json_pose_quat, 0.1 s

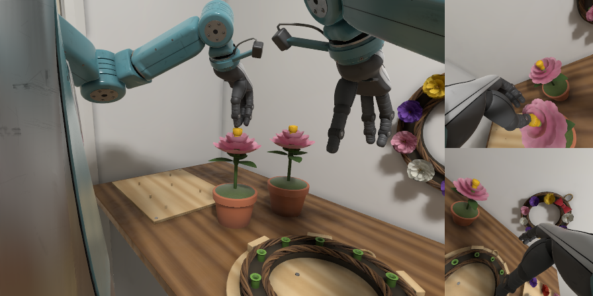R 517 -10 244, 0 0 -100, 100 0 0, 96, tips 15 -12 123, 21 106 124, 4 106 125. L 514 274 240, 0 -3 -100, -85 -52 2, 26, tips 16 -26 124, 23 -67 126, 7 -67 125. Base. Camera 109 -232 327, 56 80 -23, 82 -57 3
{"right": {"position": [0.517, -0.010, 0.244], "rotation": [0.000, 0.707, 0.707, 0.001], "gripper": 0.096, "thumb": [0.015, -0.012, 0.123], "index": [0.021, 0.106, 0.124], "middle": [0.004, 0.106, 0.125]}, "left": {"position": [0.514, 0.274, 0.240], "rotation": [0.014, 0.872, -0.489, 0.006], "gripper": 0.026, "thumb": [0.016, -0.026, 0.124], "index": [0.023, -0.067, 0.126], "middle": [0.007, -0.067, 0.125]}, "base": [0.000, 0.000, 0.000]}

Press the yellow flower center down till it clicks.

{"right": {"position": [0.519, -0.009, 0.245], "rotation": [0.000, 0.707, 0.707, 0.000]}, "left": {"position": [0.517, 0.275, 0.237], "rotation": [0.006, 0.872, -0.489, 0.011], "gripper": 0.028, "thumb": [0.015, -0.025, 0.126], "index": [0.023, -0.068, 0.126], "middle": [0.007, -0.068, 0.125]}}
